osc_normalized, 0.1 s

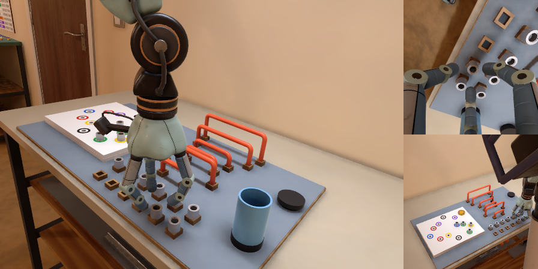R 314 -206 67, 1 -1 -100, 100 1 1, 41, tips 0 -28 146, 25 14 146, -25 14 146. Base. Camera 51 -501 362, 72 57 -40, 65 -75 9

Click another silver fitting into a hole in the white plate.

[0.001, 0.000, -0.030, 0.000, 0.000, 0.000, 0.44, 0.000, 0.013, 0.005, -0.015, -0.008, 0.003, 0.016, -0.009, 0.000, 0.000, 0.000, 0.000]
